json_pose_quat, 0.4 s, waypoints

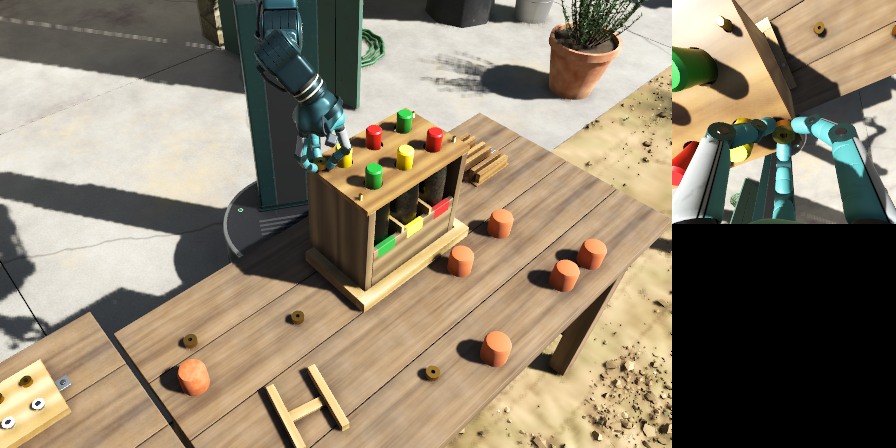R 613 -13 293, 0 0 -100, -45 -89 0, 22, tips 0 -20 151, 16 9 151, -17 10 151. Base. Camera 1495 -174 1037, -68 15 -72, 22 98 0
{"arm": {"position": [0.613, -0.013, 0.293], "rotation": [0.002, -0.973, 0.231, 0.000], "gripper": 0.022, "thumb": [0.000, -0.020, 0.151], "index": [0.016, 0.009, 0.151], "middle": [-0.017, 0.010, 0.151]}, "base": [0.000, 0.000, 0.000]}

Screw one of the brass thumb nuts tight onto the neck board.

{"arm": {"position": [0.612, -0.013, 0.294], "rotation": [0.002, -0.824, 0.566, 0.001], "gripper": 0.007, "thumb": [0.000, -0.015, 0.149], "index": [0.007, 0.004, 0.147], "middle": [-0.008, 0.005, 0.147]}}
